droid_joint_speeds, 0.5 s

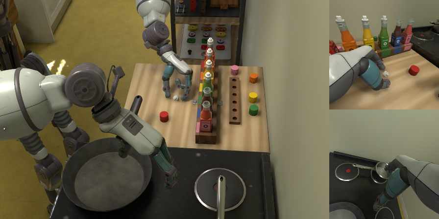R joints 101 49 -83 95 -116 71 -132, 805 -245 325, 0 0 -100, 100 0 0, 119, tips 21 -14 152, 30 130 154, 6 130 155. L joints 60 75 -87 123 12 -34 116, 551 267 20, 16 -52 -84, -95 -30 0, 25, tips 21 -25 153, 23 -87 155, 8 -54 93. Torso joints 554. Base. Camera 1191 -673 1084, -42 56 -71, 83 55 -5

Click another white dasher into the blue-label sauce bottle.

[0.00, 0.00, 0.00, -0.01, 0.00, 0.00, 0.00, 0.00, 0.000, 0.000, 0.000, 0.000, 0.000, 0.000, 0.000, 0.000, 0.000, 0.31, -0.10, -0.08, 0.12, 0.48, -0.55, -0.73, 0.83, 0.006, -0.005, 0.000, 0.000, 0.000, 0.000, 0.000, 0.000, 0.000, 0.000, 0.000, 0.000, 0.000]
